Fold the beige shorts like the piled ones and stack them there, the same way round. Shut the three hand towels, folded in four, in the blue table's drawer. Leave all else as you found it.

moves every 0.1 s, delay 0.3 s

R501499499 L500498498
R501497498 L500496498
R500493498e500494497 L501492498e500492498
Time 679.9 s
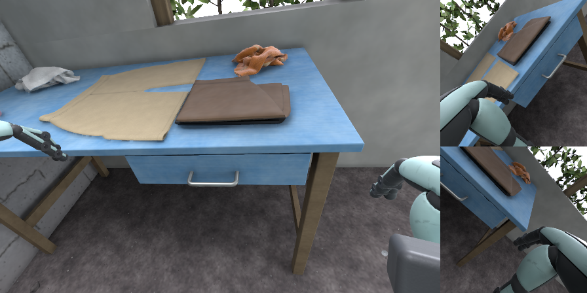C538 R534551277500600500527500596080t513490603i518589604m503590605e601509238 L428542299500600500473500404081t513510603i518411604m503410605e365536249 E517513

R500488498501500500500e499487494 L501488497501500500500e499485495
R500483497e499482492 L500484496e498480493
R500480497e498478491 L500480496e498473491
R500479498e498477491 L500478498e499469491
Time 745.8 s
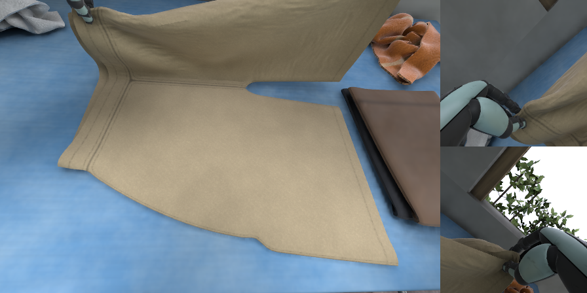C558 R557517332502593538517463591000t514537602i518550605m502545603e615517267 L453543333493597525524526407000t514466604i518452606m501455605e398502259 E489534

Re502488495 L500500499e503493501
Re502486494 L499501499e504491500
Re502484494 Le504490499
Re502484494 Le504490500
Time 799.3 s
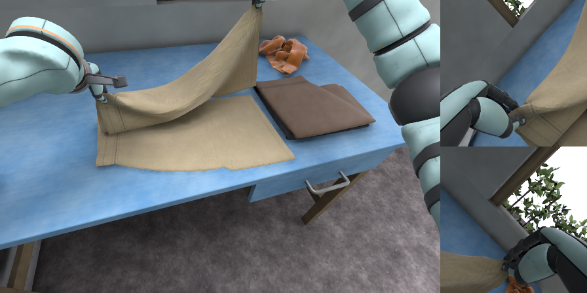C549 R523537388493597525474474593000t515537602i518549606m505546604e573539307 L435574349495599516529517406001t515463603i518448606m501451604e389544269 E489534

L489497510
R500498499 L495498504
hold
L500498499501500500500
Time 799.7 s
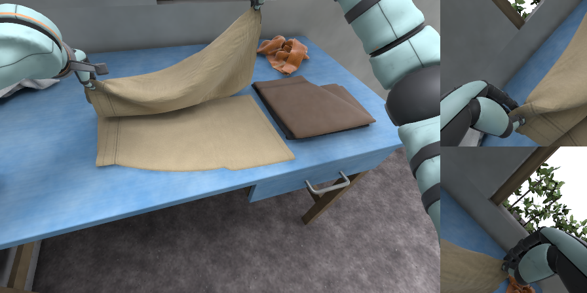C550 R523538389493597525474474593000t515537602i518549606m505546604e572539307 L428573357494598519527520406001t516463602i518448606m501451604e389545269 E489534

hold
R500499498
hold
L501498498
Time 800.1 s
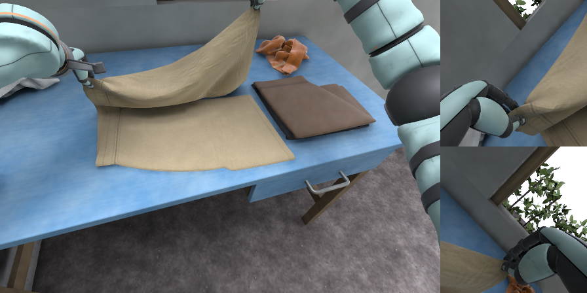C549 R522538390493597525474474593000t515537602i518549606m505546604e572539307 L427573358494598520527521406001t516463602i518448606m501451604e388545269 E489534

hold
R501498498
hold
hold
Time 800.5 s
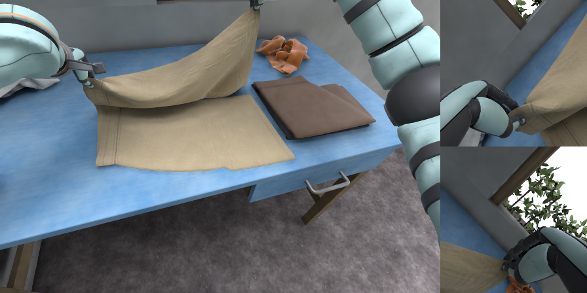C549 R522538390493597525474474593000t515537602i518549606m505546604e572539307 L427573358494598520527521406001t516463602i518448606m501451604e388545269 E489534

hold
R501498497
R502498496 L502498498 B501500501
R503498495 L503498496 B503500501
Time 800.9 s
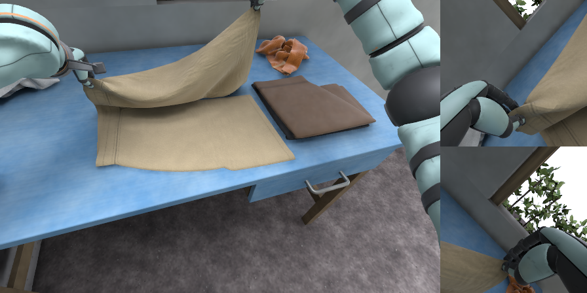C549 R523539390493597525474474593000t515537602i518549606m505546604e572540307 L427573358494598520527521406001t516463602i518448606m501451604e388545269 E489534

R505498494500501500500 L504498495500501500500 B505500502
R506498492 L505499495 B507501503
R507498490 L506499493500501500500 B508501504
R508499489500501500500 L507499492 B510501504
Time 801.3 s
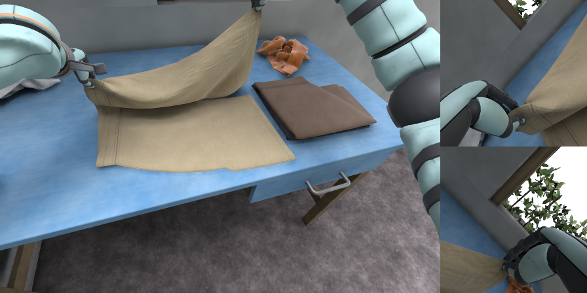C549 R524538388493597525474474593000t515537602i518549606m505546604e574540307 L428573357494598520526521406001t516463602i518448606m501451604e388545269 E489534

R510498487 L509498490500501500500 B511501505
R511498486500501500500 L510498490 B512501506
R512498484499501500500 L511498489500501500500 B513500506
R513498484499501500500 L511498488500502500500 B514501506
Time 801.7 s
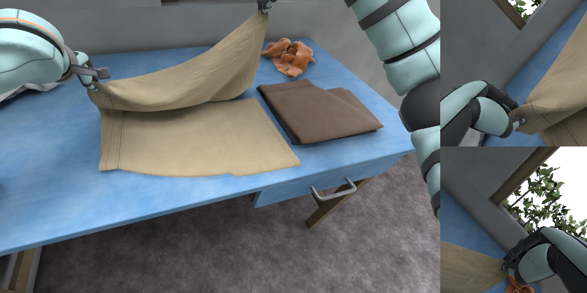C549 R527538384493596526475473593000t515537602i518549606m505546604e580541305 L432573353495598520525521405001t516463602i518448606m501451604e388545268 E489534

R514499483500502500500 L511498488500502500500 B515501507
R512498482500502500500 L511498487 B516501507
R513498482 L512498487500501500500 B516501507
R514498482499501500500 L512499487500502500500e501497501 B516501507
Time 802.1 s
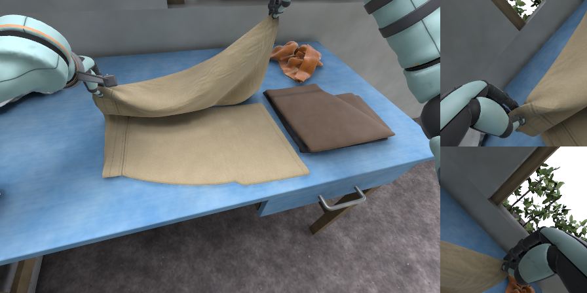C549 R533538377494596526477473594000t515537602i518549606m505546604e588542302 L436573349495598521523521405001t516463602i518448606m501451604e387545268 E489534

R513498482499502500500 L512498487500502500500 B516501507
R513497482 L511497487 B516501507
R512498482500501500500 L510499487500501500500 B515501507
R511498483500501500500 L510499488500502500500 B514501507
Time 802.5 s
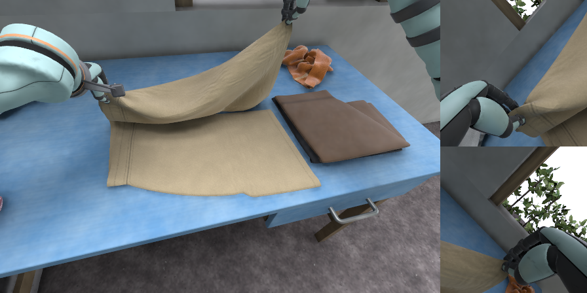C549 R539538369494596526480474594000t515537602i518549606m505546604e596542297 L442573343495598521521521405001t516463602i518448606m501451604e387543268 E489534

R511498484499501500500m499488493 L510498488 B513501506
R510498485499502500500 L509498489499501500500 B512501506
R509498487 L508498490 B511501505
R507497488 L506498491500501500500 B510501504
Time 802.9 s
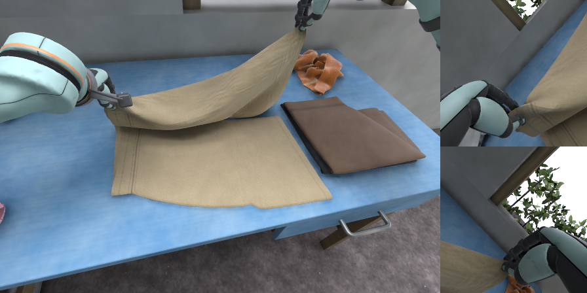C549 R544538362495596526481474595000t515537602i518549606m505546604e603541292 L446573338496598521519522404001t516463602i518448606m501451604e388543268 E489534

R506498490 L505498493 B508501504
R505498492500501500500 L504498494500501500500 B507500503
R503497492 L504498494 B505500502
R503498495 B503500501
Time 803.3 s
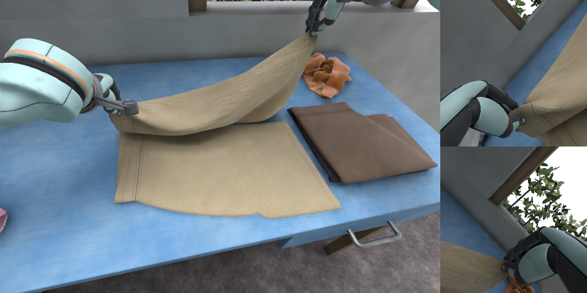C550 R547539357495597526482474595000t515537602i518549606m505546604e607540288 L449573335496598521517521404001t516463602i518448606m501451604e388542269 E489534

L501498497
hold
hold
hold
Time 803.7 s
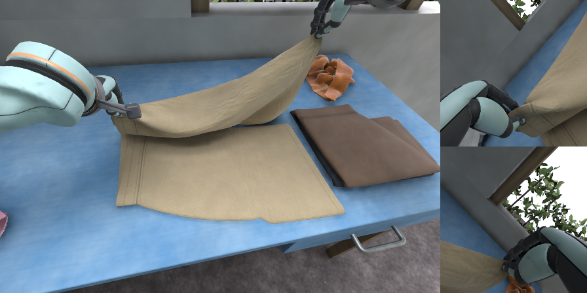C549 R548538356495597526483474595000t515537602i518549606m505546604e608539287 L450573334496598520517521404001t516463602i518448606m501451604e388542269 E489534

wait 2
R499498499
R498499505 L497498503
R497501512501500500500 L495497508501500500500
R495504520 L492497512502500500500
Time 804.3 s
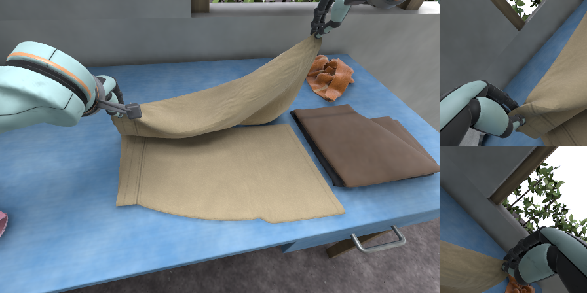C549 R548538356495597526483474595000t515537602i518549606m505546604e608539287 L450573334496598520517521404001t516463602i518448606m501451604e388542269 E489534

R495506526502500500500 L490497516
R494507528 L490497517502500500500
R494508527502500500500 L491497516
R494509526503500500500 L492497514502500500500
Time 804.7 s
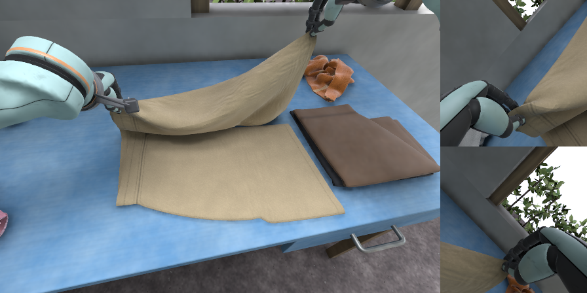C549 R547540363495596526483473595000t515537602i518549606m505546604e603543292 L448573339496598522517522404000t516463602i518448606m501451604e388543269 E489534

R495509525503500500500 L493498513503500501500
R495510524503500500500 L494498512
R495512524503500501500 L494498511502500500500
R495513523504500501500 L495499510503499500500
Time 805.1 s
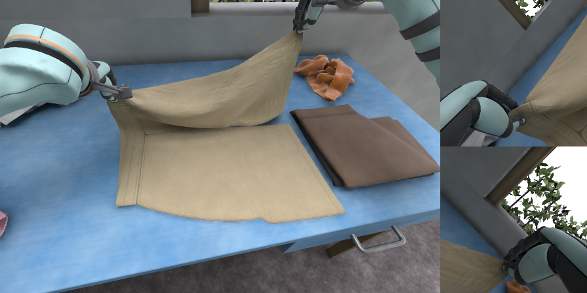C549 R545544374495596528483472594000t515537602i518549606m505546604e598546296 L445572345496597523517523404000t516463602i518448606m501451604e389544269 E489534

R495514522505500501500 L496500509
R495515521506500501500 L496500509502500500500
R495517521506501501500 L497500509503501501500
R496518521506501500500 L497501508503500501500
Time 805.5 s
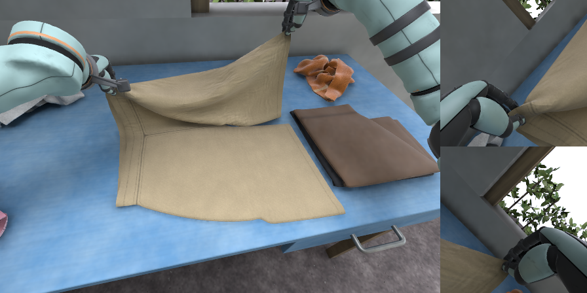C549 R543551387494595532483467593000t515537602i518549606m505546604e591551300 L442572352495596526517527405000t516463602i518448606m501451604e390546270 E489534

R496519520506500501500 L496503507502500500500
R496520519506500501500 L497503507502500500500
R496522518506500501500 L498503506503500501500
R496523518506500501500 L498504505503500501500
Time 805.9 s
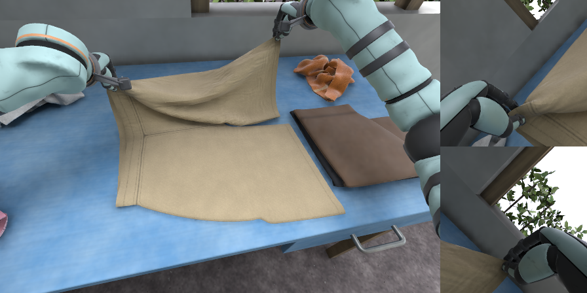C550 R541559398493592539484460590000t515537602i518549606m505546604e586556302 L441574356495595529517530406000t516463602i518448606m501451604e391548271 E489534

R496523517505500501500 L498504504502500500500
R497517512504500501500 L499503503502500500500
R498511506504500500500 L499501501
R500505502
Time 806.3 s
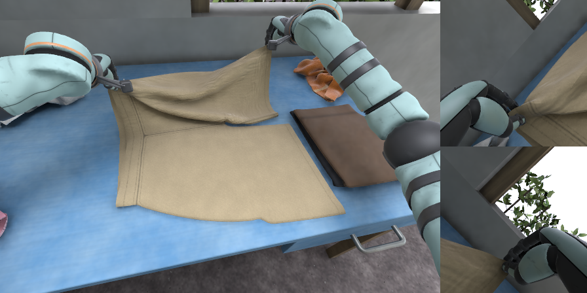C550 R539570407491588546484453587000t515537602i518549606m505546604e580561303 L440576360494594532516533407000t516463602i518448606m501451604e392550272 E489534

hold
hold
hold
L500499499
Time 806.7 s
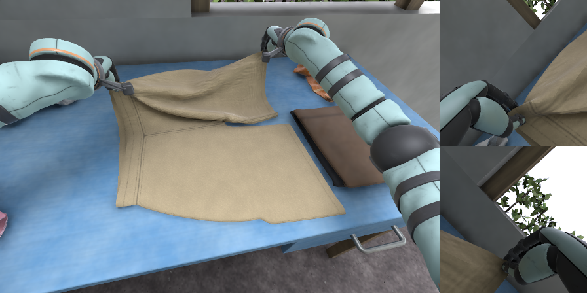C550 R539575410491587549484450585000t515537602i518549606m505546604e579563303 L439577361494594533516534407000t516463602i518448606m501451604e392550271 E489534

hold
R499497499
hold
hold
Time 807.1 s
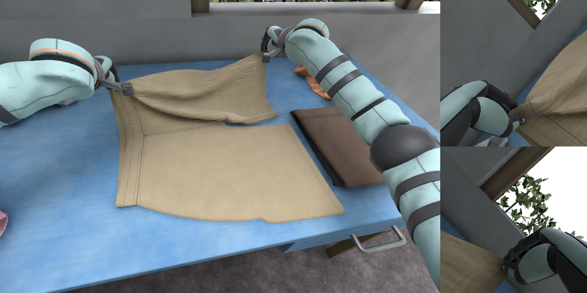C550 R539575410491587549484450585000t515537602i518549606m505546604e579563303 L439577361494594534516534407000t516463602i518448606m501451604e392550272 E489534

hold
hold
R500503502499500500500
R499508507498500500500
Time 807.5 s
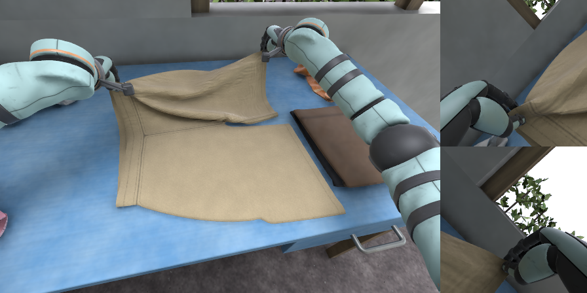C550 R538574410491587549484450585000t515537602i518549606m505546604e578563303 L440577361494594534516534407000t516463602i518448606m501451604e392551272 E489534

R498512512497500500500 L500499499
R498514514496500499500t504533478
R498512511496501499500t502526485i498477488m499491495
R499509507496501499500t499508497i499490496m499498499
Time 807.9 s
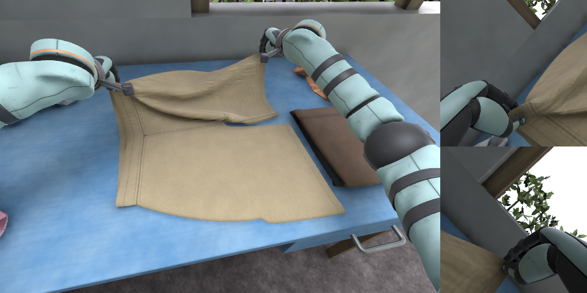C549 R538579414491588546484453587000t515537602i518549606m505546604e573561305 L440577361494594534516534407000t516463602i518448606m501451604e392551272 E489534

R500505503t498494502i500499499m499503501
R499503500t497492502i500501499m499503500
R500503498t497488502i500504499m499506500
R500501498i500503500m499503500
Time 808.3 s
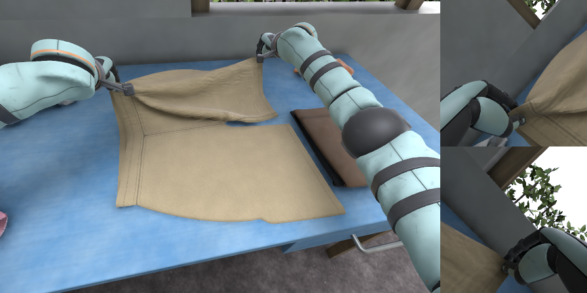C550 R538584419492591541484458589000t515536603i518549606m504547605e563557308 L440577361494594534516534407000t516463602i518448606m501451604e392551272 E489534

R500500497t499493500i500505500m500505500
Rt500497500
R500498496
Rt501499500i500503500m500503500
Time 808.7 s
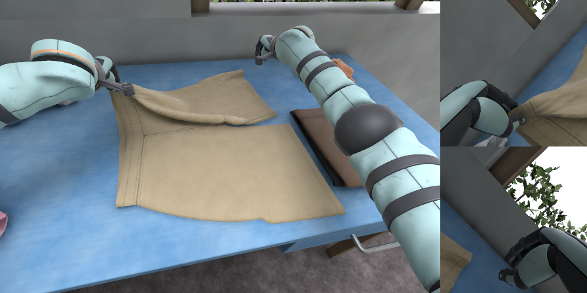C550 R538586419492591541484458589014t512525605i518552605m503552605e561556308 L440577361494594534516534407000t516463602i518448606m501451604e392551272 E489534

Rt500498500i500503500m500503500
hold
Rt500498500
Rt500497500i500503500m500503500
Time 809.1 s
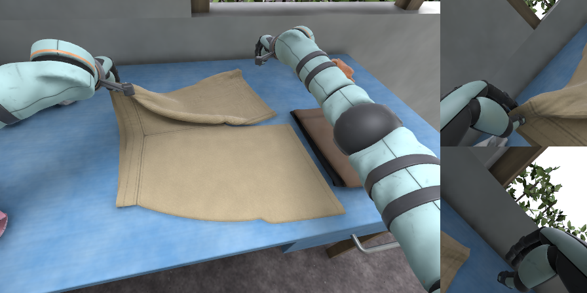C550 R538586420493591542484458589019t513523604i518555605m503556605e561556308 L440577361494594534516534407000t516463602i518448606m501451604e392551272 E489534

R500497496t500496500i500504500m500503500
R500496496t500497500i500503500
R500495496t500495500i500505500m500505500
R500494495500499500500t500497500i500502500m500503500
R498491492496497499500t500495500i500505500m500505500
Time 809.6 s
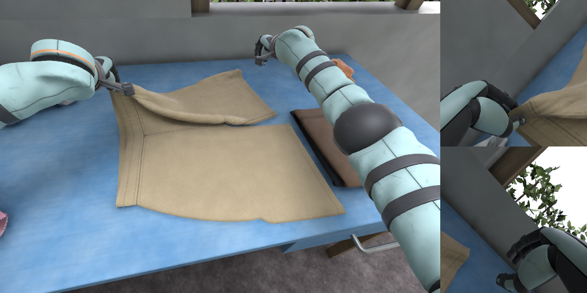C550 R538585420493591541484458589027t512519604i518560605m503559605e560556308 L440577361494594534516534407000t516463602i518448606m501451604e392551272 E489534

R496487487492495498500t500497500i500502500m500502500
R492480479491494497500t500494500i500505500m500505500
R490474471491493497500t500498500i500502500m500502500
R489469465490493497500t500494500i500506500m500506500
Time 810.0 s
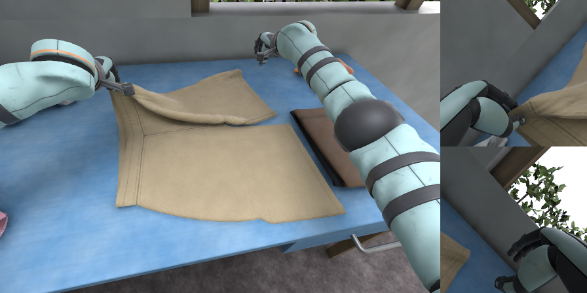C550 R537582418492593536480464591036t512515604i518564605m503564605e560554308 L440577361494594534516534407000t516463602i518448606m501451604e392551272 E489534

R487467463490493497500t501498500i500502500m500502500
R489472469492495498500t501496500i500504500m500504500
R492480478494497499500
R496489488
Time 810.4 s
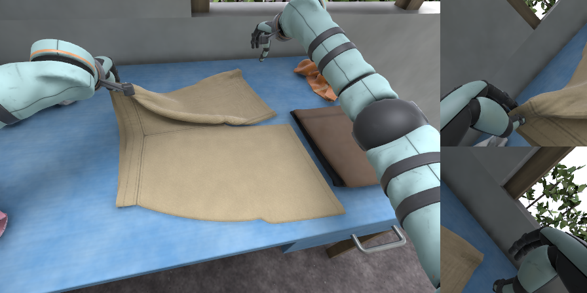C550 R531571404494597522469477592046t512510604i518569605m503569605e569553307 L440577361494594534516534407000t516463602i518448606m501451604e392551272 E489534

L500498499
Rt500499500
hold
R499498497e498496501
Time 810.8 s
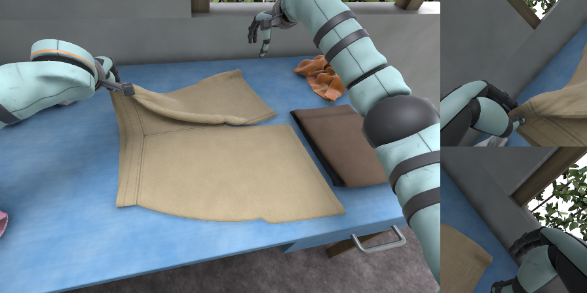C549 R529566399494598517466482592049t513508604i518570605m503571605e571551307 L440577361494594533516534407000t516463602i518448606m501451604e392551272 E489534

R492499489
R485500479499500500500
R476501468498501499500
R470502461498501499500
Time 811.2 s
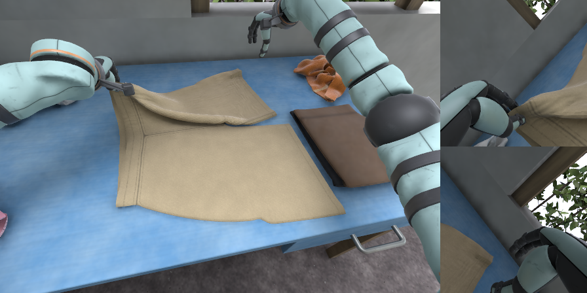C549 R528566397494598517466482593050t513508604i518571605m503571605e572551307 L440577361494594534516534407000t516463602i518448606m501451604e392551272 E489534

R468504458497501500500
R468504458497501500500t500501500m500499500
R468505459497501499500
R469505460497501499500i500499500m501500500
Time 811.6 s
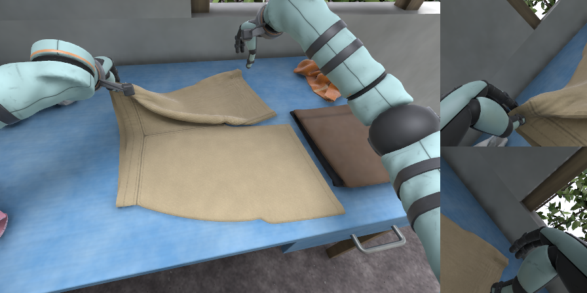C549 R515568382495599514468485594050t513508604i518571605m503571605e575556306 L440577361494594534516534407000t516463602i518448606m501451604e392551272 E489534

R470505461497501499500
R471505461497502500500m500499500
R472506462497502500500m500499500
R473507464497501499500t500501500i500499500m499500500
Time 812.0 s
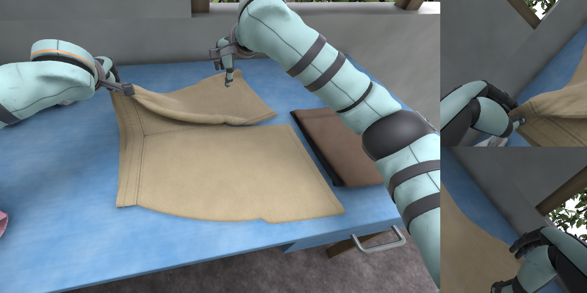C549 R502571365497599511470489595049t513508604i518570605m504570605e572558306 L440577361494594534516534407000t516463602i518448606m501451604e392551272 E489534

R474507465497501499500m500499500
R474507465498501499500
R475507467498501499500
R477508468497501499500
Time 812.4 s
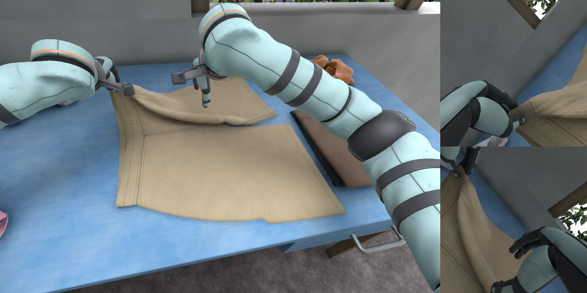C549 R489575349498600507472492596048t513509604i518569605m503570605e565558307 L440577361494594534516534407000t516463602i518448606m501451604e392551272 E489534

R477508468
R477509467
R477510466
R477511466
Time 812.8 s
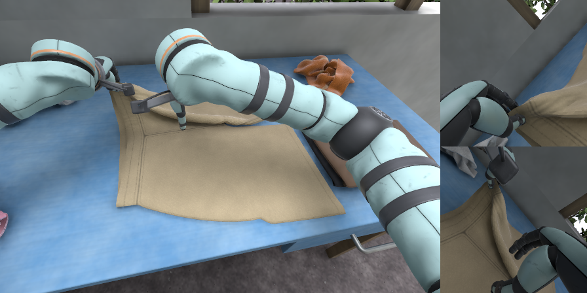C549 R478579335499600505473495596047t513509604i518569605m504569605e557558308 L440577361494594534516534407000t516463602i518448606m501451604e392551272 E489534

R477513465
R477513466
R478514468
R480514470
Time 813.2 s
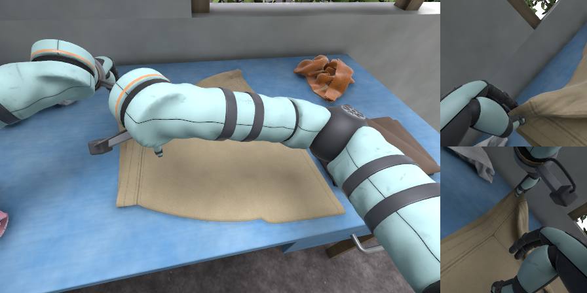C549 R467585321499600505473495596047t513509604i518569605m504569605e546558308 L440577361494594534516534407000t516463602i518448606m501451604e392551272 E489534

R483513474
R486513478
R490512483
R493511488
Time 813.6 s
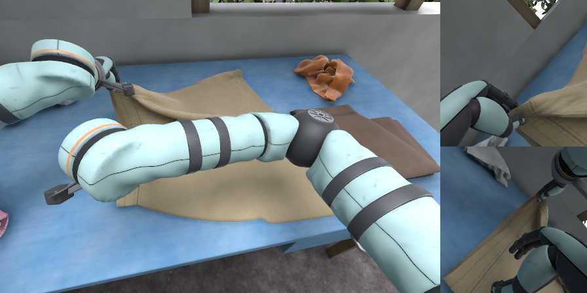C549 R458592308499600505473495596047t513509604i518569605m504569605e535560305 L440577361494594534516534407000t516462602i518448606m501451604e392551272 E489534

R497510493
R499509497
R500508498
R500507499
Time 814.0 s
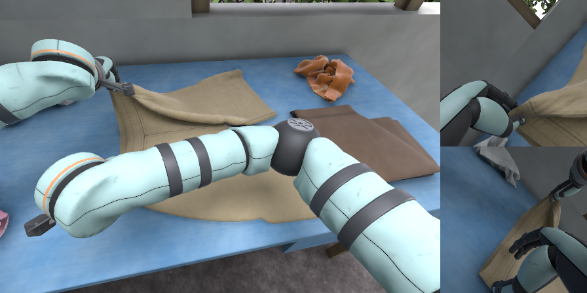C549 R454598303499600504473496596047t513509604i518569605m504569605e531563303 L440577361494594534516534407000t516462602i518448606m501451604e393551272 E489534

R501507499
R501506499
R501503499
R501502499
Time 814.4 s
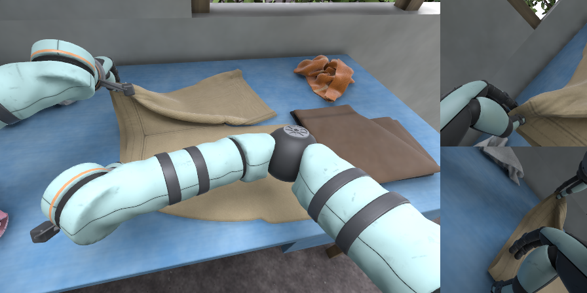C549 R454602303499600504473496596047t513509604i518569605m504569605e531566302 L440577361494594534516534407000t516462602i518448606m501451604e392551272 E489534

hold
hold
hold
Rt500503500i500498500m500499500
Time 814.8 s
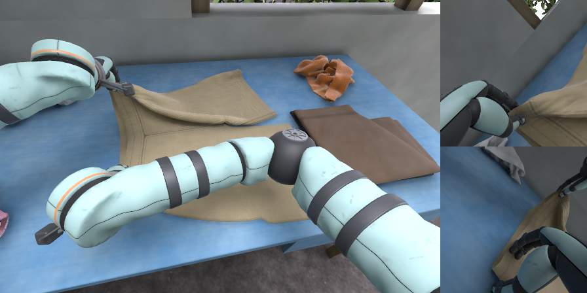C549 R453603303499600504473496596047t513509604i518569605m504569605e531567302 L440577361494594534516534407000t516462602i518448606m501451604e392551272 E489534

Rt500514499i499491500m500496500
Rt501525495i499484498m500492499
Rt502531492i499480496m500489498
Rt502525491i500481495m500488497
Rt501510497i500490498m500492499
Rt500500501i500497500
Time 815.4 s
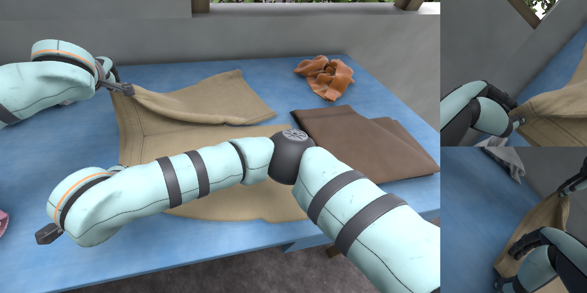C549 R453603303499600504473496596025t513524603i517560604m504564604e531567302 L440577361494594534516534407000t516462602i518448606m501451604e392551272 E489534

Rt500491504i500503501m500503502
Rt499482505i500510502m500507502
Rt499480504i500512502m500508502
Rt499484503i500512502m500508502
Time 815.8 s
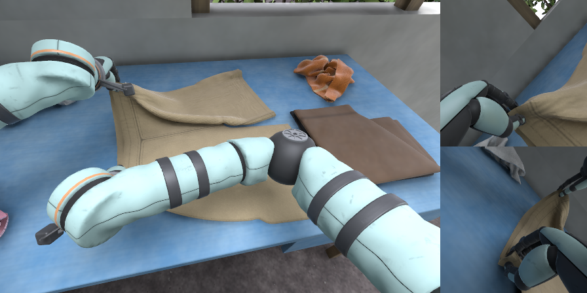C549 R454603303499600504473496596004t514536599i517551603m504555603e531567302 L440577361494594534516534407000t516462602i518448606m501451604e392551272 E489534

Rt500492501i501510501m500506501
Ri501508501m500505501
hold
Rt500502500i500501501m500500501
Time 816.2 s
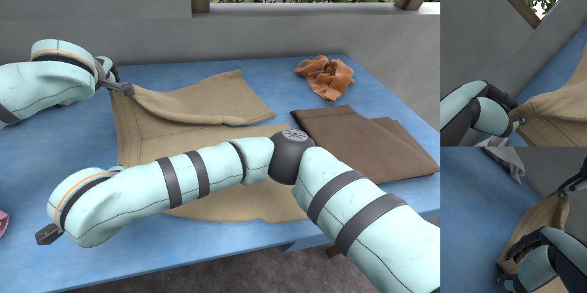C549 R454603303499600504473495596032t513517604i517561605m504562605e531567302 L440577361494594534516534407000t516462602i518448606m501451604e392551272 E489534

Ri500499500
Rt500503500i500498500m500498501
Rt500501500i500497500
Rt500502500i500495500m500496500
Rt501510498i500492499m500496499
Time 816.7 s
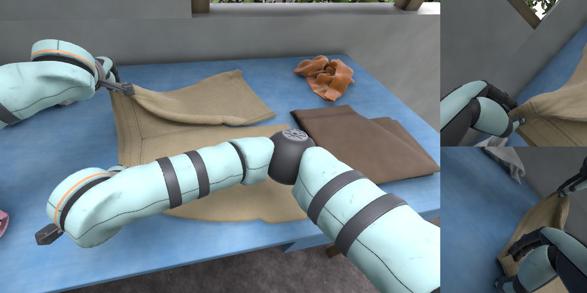C549 R453603303499600505473495596035t513517604i518565606m504564605e531566302 L440577361494594534516534407000t516462602i518448606m501451604e392551272 E489534

Rt500501500i500497500m500497500
Rt500509498i500492498m500496499
Rt502522493i499483495m500491498
Rt504535483i499474490m500486495
